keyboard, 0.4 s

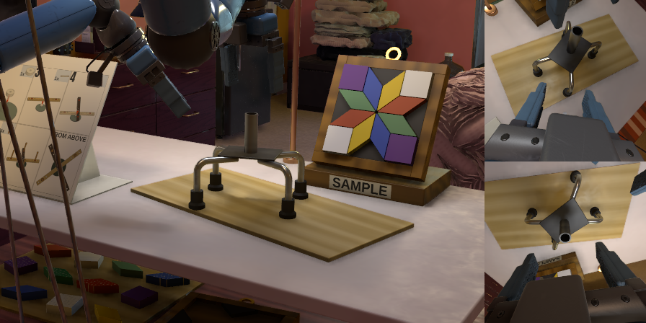R 24 241 1447, 10 99 11, -77 1 64, 94. L -110 282 1430, 61 78 10, 17 -1 -98, 60. Base. Camera 478, 0 26 97, 100 -2 0

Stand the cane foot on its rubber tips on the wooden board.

R> r2
